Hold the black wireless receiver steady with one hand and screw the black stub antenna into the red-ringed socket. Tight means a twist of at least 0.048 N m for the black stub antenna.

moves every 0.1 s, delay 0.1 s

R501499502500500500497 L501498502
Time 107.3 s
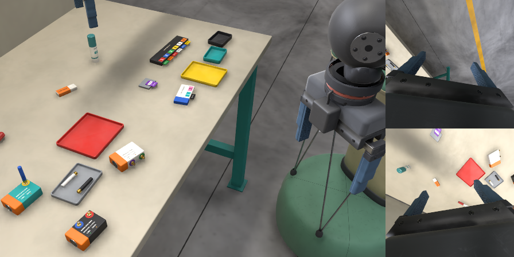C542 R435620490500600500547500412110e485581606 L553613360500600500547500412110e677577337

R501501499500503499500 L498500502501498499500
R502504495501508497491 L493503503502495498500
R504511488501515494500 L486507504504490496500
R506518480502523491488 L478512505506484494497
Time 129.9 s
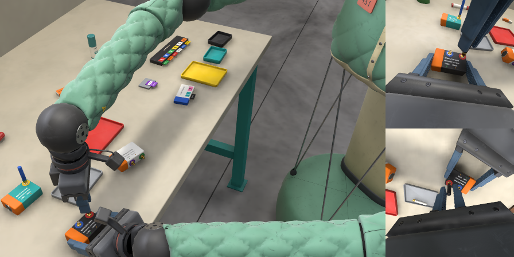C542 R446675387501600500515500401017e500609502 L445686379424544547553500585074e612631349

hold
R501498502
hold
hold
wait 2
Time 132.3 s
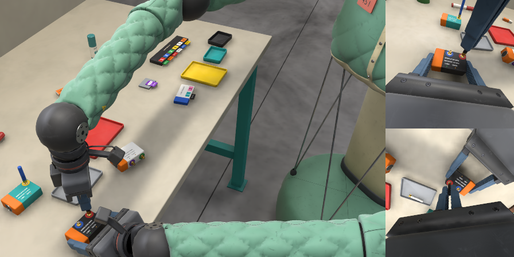C542 R446675387501600500519500402007e500610503 L445686379424544547553500585074e612631349

R501498502501557500500
R501498502501556500500
R501498501500556501500
R501498502500556501500
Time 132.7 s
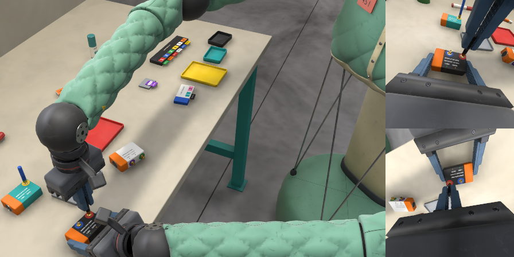C542 R446675387501600500439501421007e500609503 L445686379424544547553500585074e612631349

R500498502501556500500
R500498502501553500500
R501498501500539501500
R501499502500527500500
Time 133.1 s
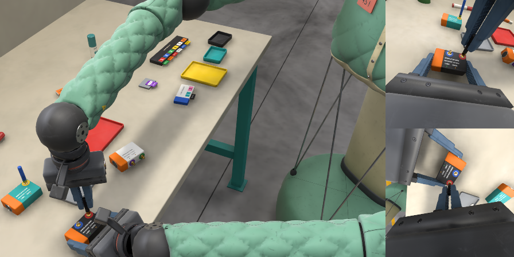C542 R446675387501600500401501488007e500609503 L445686379424544547552500585074e612631349

R500499502500520500500
R500498502500518500500
R500498502501517500500
R500499501501519500500
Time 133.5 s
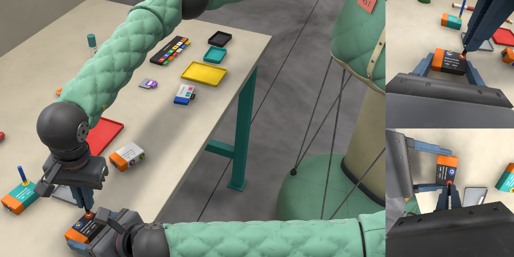C542 R446675387501600500402501518007e500609503 L445686379424544547552500585074e612631349

R501499501501532500500
R500499502500547500500
R500499502500554500500
R500499502501557500500
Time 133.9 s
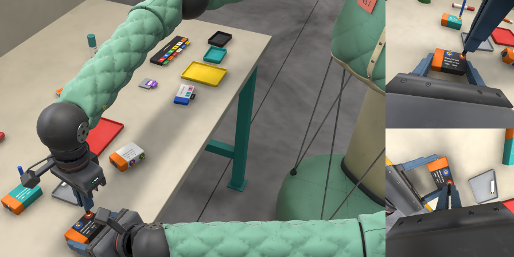C542 R446675387501600499426501567007e500609503 L445686379424544547552500585074e611631350

R500498502501556500500
R500498502501557500500
R500499502501556500500
R500499502501555500500
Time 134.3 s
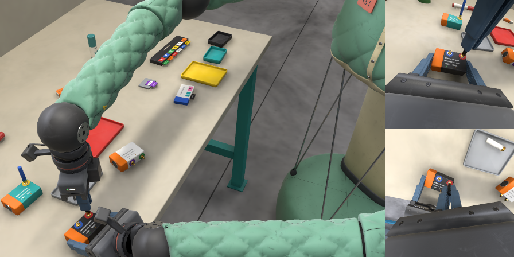C542 R446675387501600500501500600007e500608503 L445686379424545547552500585074e611631349

R500498503500555500500
R500498503500555500500
R500499503500557499500
R500498502501554500510
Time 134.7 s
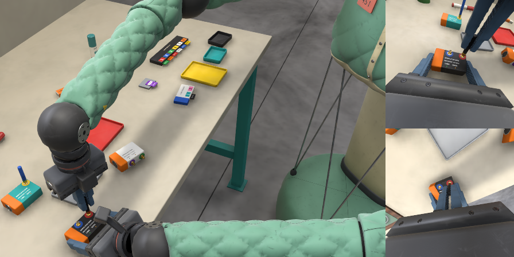C542 R446675387501600500575500566007e500608503 L445686380424545547553500585074e611631350

R500498502500535500509
hold
R501499502
R502499502500500500500
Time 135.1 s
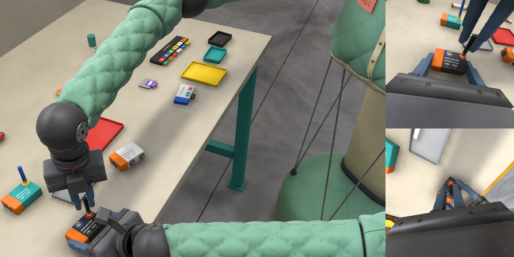C542 R446675387501600500595499530016e500608503 L446686379424544547553500585074e612632349

hold
hold
hold
R501498501500476500500
R501498501500453500500
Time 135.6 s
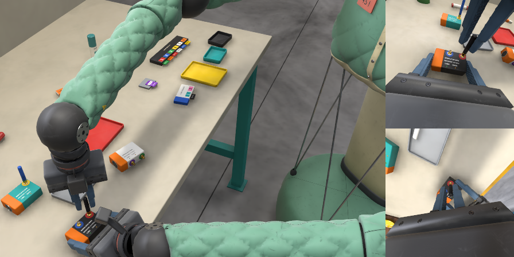C542 R446675387501600500594499534016e500608503 L446686379424544547553500585074e612631349

R502498502499445500500
R501498503499444500500
R501498502499444500500
R502499501499445500500
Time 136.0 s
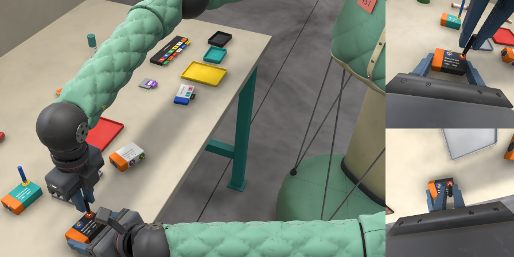C542 R446675387501600500539500592016e500608503 L446686379424544547553500585074e612631349

R501499502499445500500
R500498502499443501500
R501497502499444501500
R501498502500444500500
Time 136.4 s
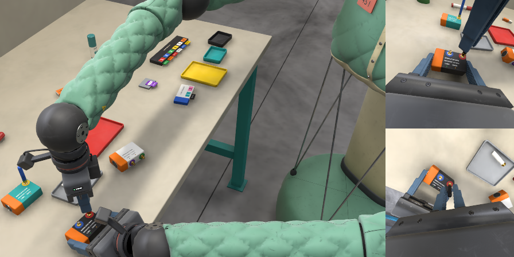C542 R446675387501600500458501591016e500609503 L446686379424544547553500585074e612631349

R501498502500444500500
R502498502499445500500
R501498502499444500500
R501498502499443500500
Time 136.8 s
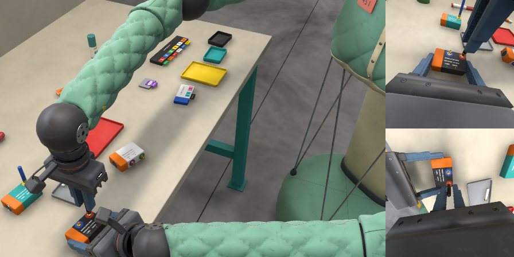C542 R446675387501600500404501530016e500609503 L446686379424544547553500585074e612631349

R501498502499444500500
R501498502499445500500
R502498502499444500500
R501498502499443500500
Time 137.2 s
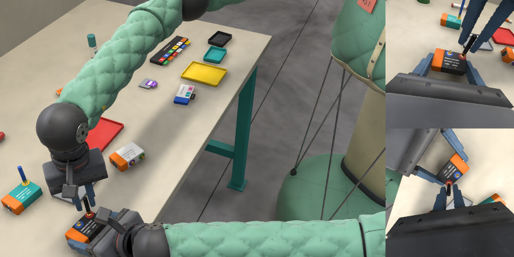C542 R446675387501600500414501449016e500610503 L446686379424544547553500585074e612631349

R501498502500443500500
R501499501500443500500
R501498502499443500500
R501498503499444500500
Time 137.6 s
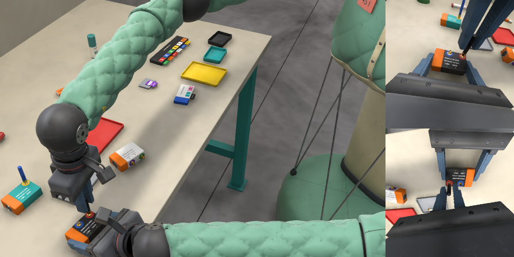C542 R446675387501600500481501402016e500610502 L446686379424544547553500585074e612631349

R501498503499445500500
R502499501499448500500
R501499501499466500500
R501498501500488500500
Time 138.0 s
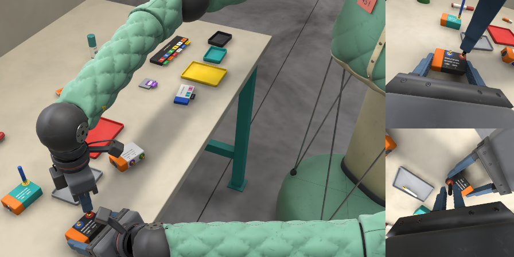C542 R446675387501600500555499416016e500610503 L446686379424544547553500585074e612631349

hold
R501498502500500500484
hold
hold
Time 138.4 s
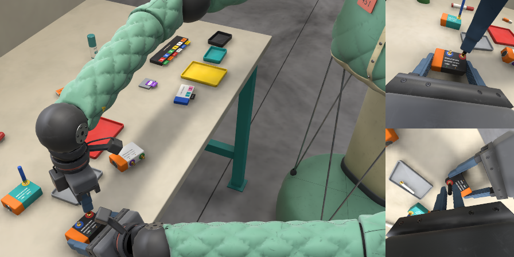C542 R446675387501600500559499419008e500610502 L446686380424544547553500585074e612632349

hold
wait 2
R501498502500524501500
R501498502500547501500
R501498502500556500500
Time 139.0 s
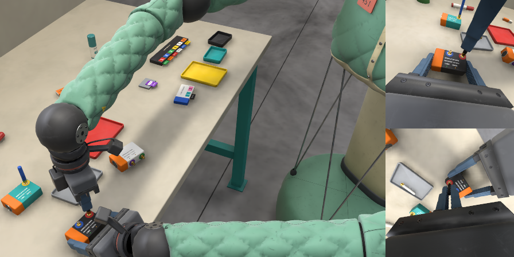C542 R446675387501600500547500412007e500610502 L445686380424544547553500585074e612631350

R501498502500556500500
R501498502500556500500
R501498502500555500500
R501498502501555500500
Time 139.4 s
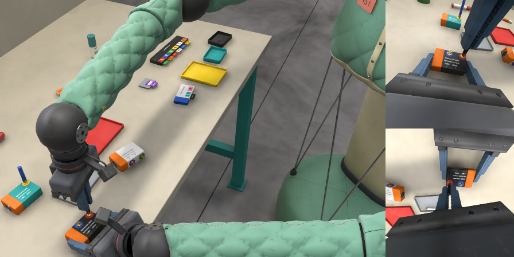C542 R446675387501600500466500406007e500610503 L445686379424544547553500585074e612632349

R501498501501556500500
R501498501501557501500
R501498502501557501500
R501498502500556500500
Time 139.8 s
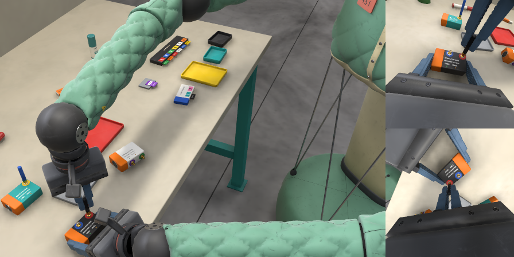C542 R446675387501600500408501462007e500610503 L445686379424544547552500585074e612631349

R500499502500557500500
R500499501501555500500
R500498501501553500500
R500498501501540500500
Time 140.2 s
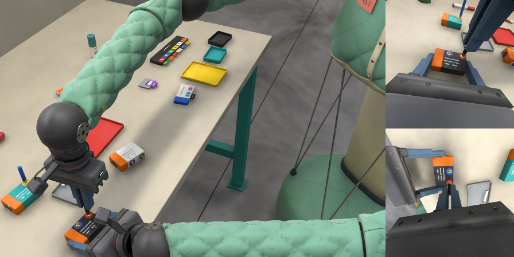C542 R446675387501600500410501543007e500610503 L445686379424544547552500585074e612631349

R500499502500526500500
R500499502500520501500
R500498502500519500500
R500498502500518500500e513504480
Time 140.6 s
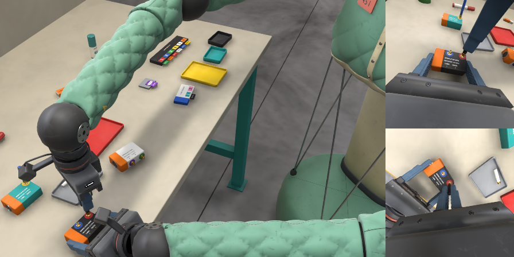C542 R446675387501600500439501579007e500610503 L445686379423544547552500585074e611631349

R500498502500519500500 Le493512506
R500498502500532500500e511506481
R500500502501547500500
R499498502501554500500
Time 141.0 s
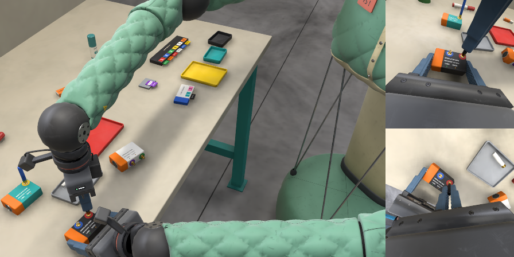C542 R447675387501600500471501596007e500609503 L445686379423544547552500585075e612632349

R499499502500555500500
R499498503500555500500
R500498503501556500500
R500498502501555500500
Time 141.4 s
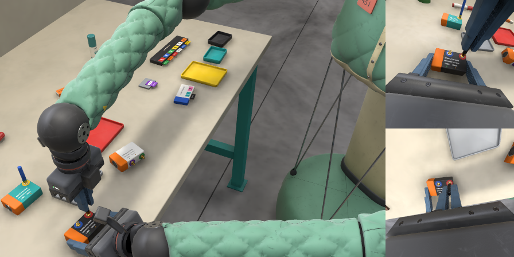C542 R446675387501600500551500586007e500608503 L445686380424545547552500585074e611631350

R500498502500555500510
R500498502500536500509
R500498503500514500500
hold
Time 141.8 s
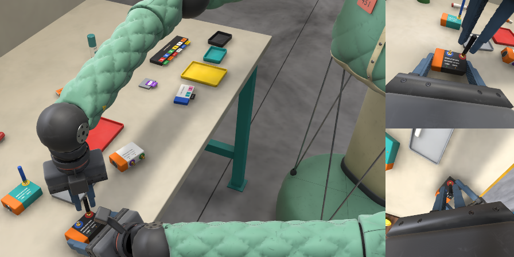C542 R446675387501600500595499532017e500608503 L445686379424544547553500585074e612632349

hold
hold
hold
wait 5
R501499503499477500500
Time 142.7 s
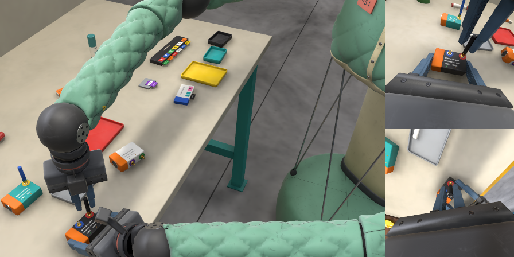C542 R446675387501600500595499531016e500608503 L446686379424544547553500585074e612632349

R501499503499454500500
R501498502500444500500
R502498501500445500500
R502498501499444500500
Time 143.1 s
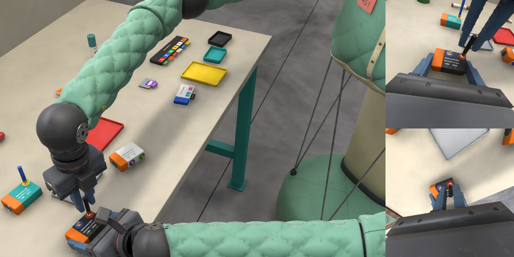C542 R446675387501600500558499582016e500608503 L446686379424544547553500585074e612632349

R501498502499443500500
R500498502499444500500
R501498502499444500500
R501498502499445500500
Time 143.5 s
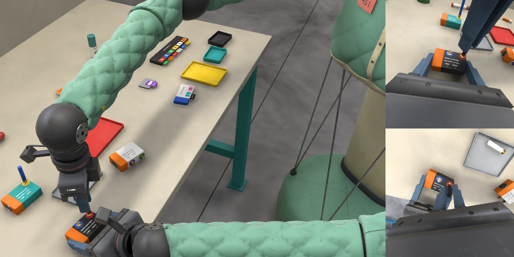C542 R446675387501600500478500598016e500609503 L446686379424544547553500585074e612632349

R501498502499443501500
R501498502499443501500
R501498502499445500500
R501498502500444500500
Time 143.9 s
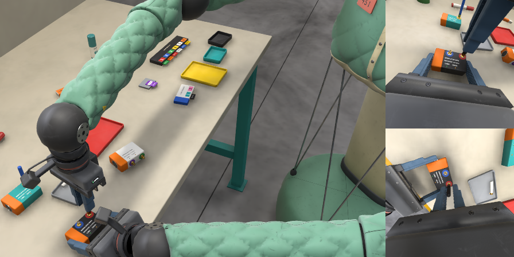C542 R446675387501600500413501549016e500609503 L446686379424544547553500585074e612632349

R501498502500443500500
R502498502499444500500
R501498502499444500500
R501498502499445500500
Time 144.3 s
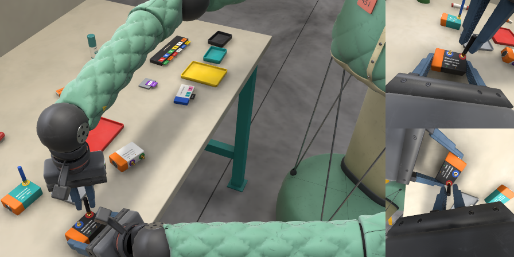C542 R446676387501600500405501468016e500610503 L446686379424544547553500585074e612632349

R501498502499444500500
R501498502499443500500
R501498502500445500500
R501498502500445500500
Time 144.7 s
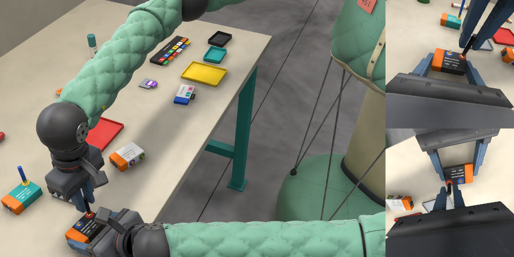C542 R446675387501600500461500408016e500610503 L446686379424544547553500585074e612632349

R501499502499444500500
R501499502499444500500
R501498502499448500500
R502498501500468500500
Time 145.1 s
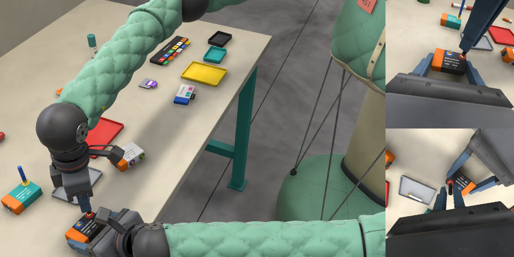C542 R446676387501600500541499409016e500611503 L446686379424544547553500585074e612632349

R501498502500488500500
hold
R501498502500500500484
hold
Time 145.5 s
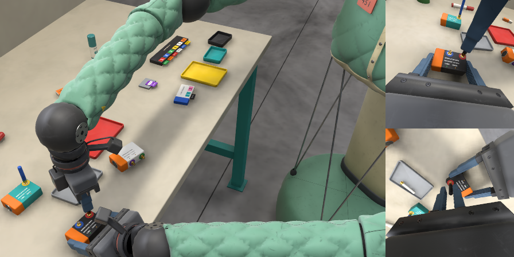C542 R446675387501600500558499419016e500611503 L446686379424544547553500585074e612632349

hold
hold
hold
hold
R500498503500524501500
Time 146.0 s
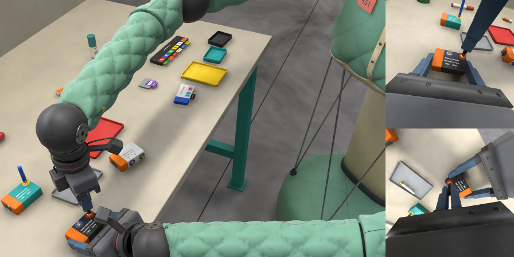C542 R446675387501600500559499419007e500611502 L445686380424544547553500585074e612632349

R500498503500547501500
R500498503500556500500
R501498502501557500500
R501498502501557500500
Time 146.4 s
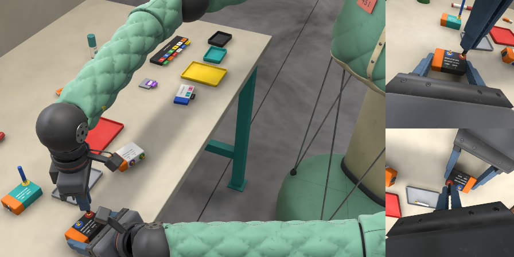C542 R446675387502600500497500400007e500611503 L445686380424544547553500585074e612632349

R501498502501556501500
R501498503501555501500
R501498502501557501500
R500498502501556500500
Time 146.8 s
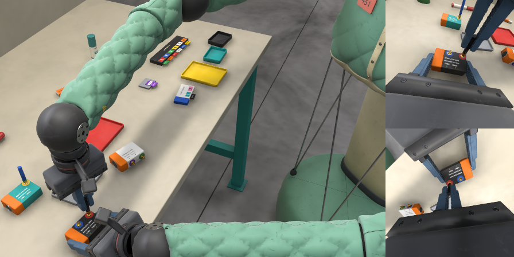C542 R446675387501600500424501435007e500610503 L445686379424544547553500585074e612632349

R500498502501553500500
R500498502501541501500
R500498502501526501500
R500498502500520500500
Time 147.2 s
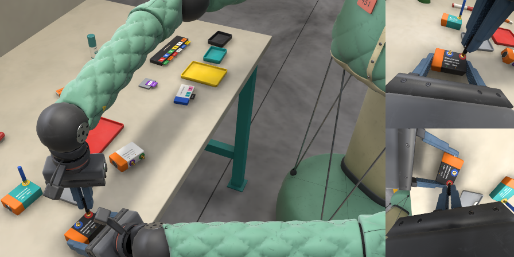C542 R446675387501600500400501498007e500610503 L445686379424544547552500585074e612632350

R500498502500518500500
R500498502501518500500
R500498502501520500500
R501498502501532500500
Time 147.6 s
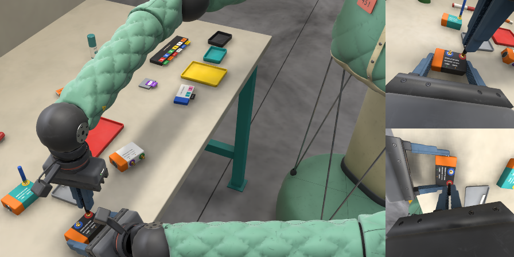C542 R446675387501600500403501525007e500610503 L445686379424544547552499585074e612632349

R500499503501547500500e512504482
R500499502501554500500
R500498502501554500500
R500498502501542500500
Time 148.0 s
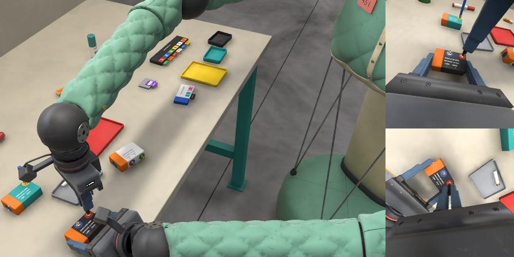C542 R446675387501600500441501581007e500609503 L445686379424545547552500585074e611631349

R500498503501528500500
R500498503500520500500
R500498502500518500500
R499498502501518499500
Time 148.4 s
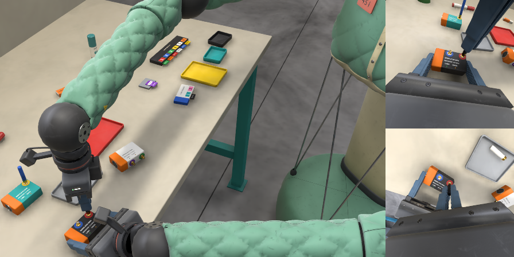C542 R446676387500600499480501598007e500608504 L445686379424545547552500585074e611631350

R500498502501519499500
R500498503500531500500
R500498503500546500500
R499498503501553499500
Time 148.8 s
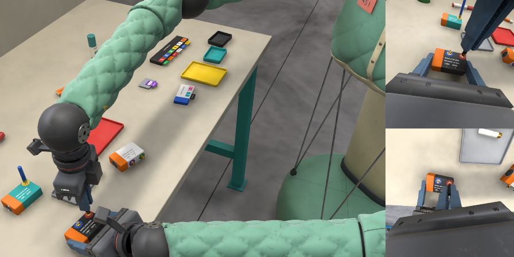C542 R446676387501600500520500598007e500608503 L445686380424545547552500585074e611631350

R500498502501556499500
R500498502500557500500
R500498503500556500510
R500498503500538500509
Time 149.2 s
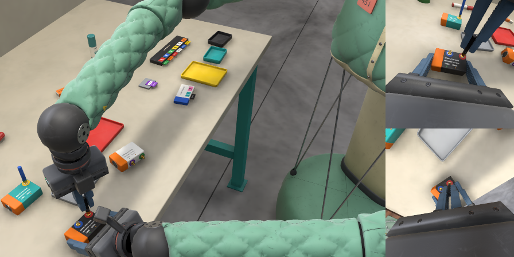C542 R446676387501600500586500551007e500608503 L445686380424545547553500585074e611631350

R501498502500514500500
R502499501
hold
hold
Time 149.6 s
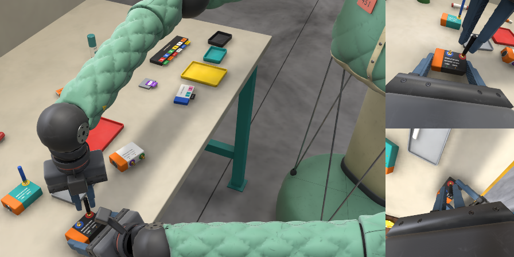C542 R446676387501600500595499530016e500608503 L446686379424544547553500585074e612632349

hold
R501498502500477500500
R501498502500454500500
R501498502499446500500
R501498502499445500500
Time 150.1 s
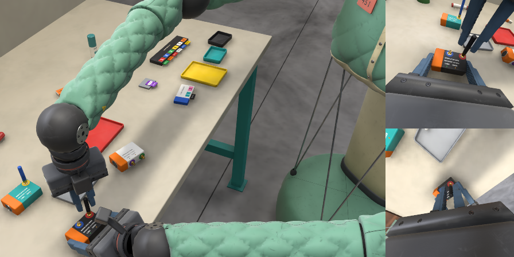C542 R446676387501600500580499560016e500608503 L446686379424544547553500585074e612632349

R501498502499443500500
R502498501499444500500
R501498502499444500500
R501498502499444500500
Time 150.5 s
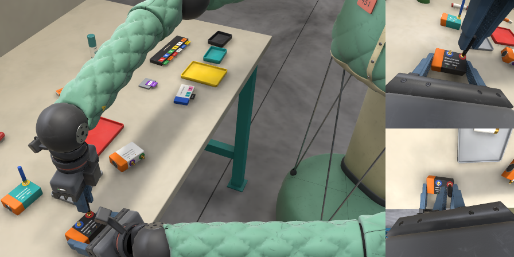C542 R446676387501600500509500600016e500609503 L446686379424544547553500585074e612632349

R501498502499443501500
R501498502499445501500
R501498502500445500500
R501498502500444500500
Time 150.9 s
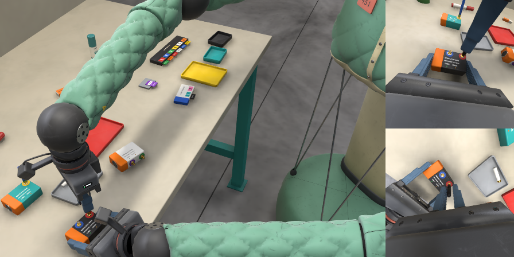C542 R446676387501600500432501573016e500609503 L446686379424544547553500585074e612632349

R502498502499444500500
R501498502499443500500
R501498502499445500500
R501498502499444500500
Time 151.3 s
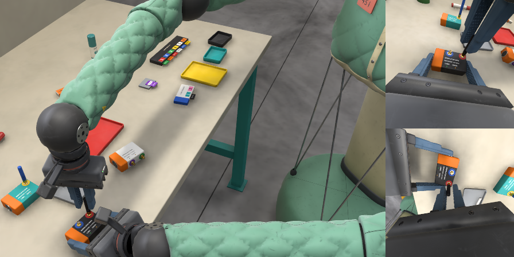C542 R446676387501600500400501498016e500610503 L446686379424544547553500585074e612632349

R501498502499444500500
R502498501499444500500
R501498502499445500500
R501498502500444500500
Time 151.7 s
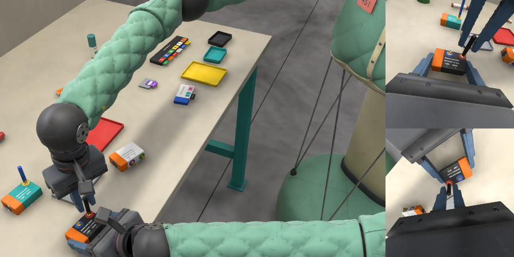C542 R446676387501600500434501425016e500610503 L446686379424544547553500585074e612632349

R501499502500445500500
R502499502499444500500
R500498503499444500500
R500498502499447500500
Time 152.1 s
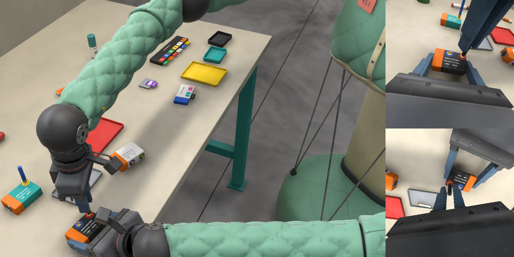C542 R446676387501600500511500401016e500611503 L446686379424544547553500585074e612632349

R502498501500468500500
R502498502500489501500
R501498502
R500498502500500500484
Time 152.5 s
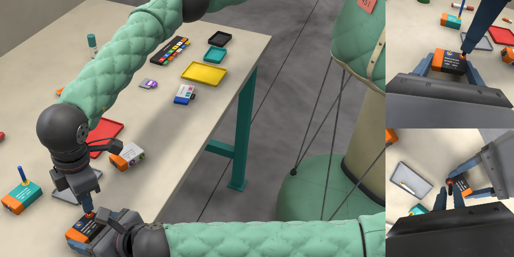C542 R446676387501600500558500419016e500611503 L446686379424544547553500585074e612632349

hold
hold
hold
hold
